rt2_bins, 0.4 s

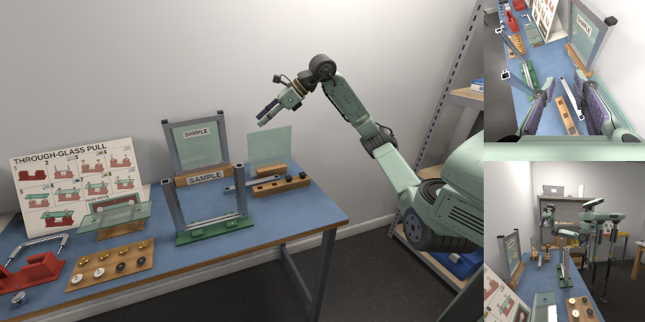R 737 181 321, 42 63 -66, 82 -58 -4, 34. Base. Camera 87 570 616, 78 -35 -52, -45 -89 -8

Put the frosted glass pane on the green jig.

0 168 70 110 125 127 174 183 128 128 128
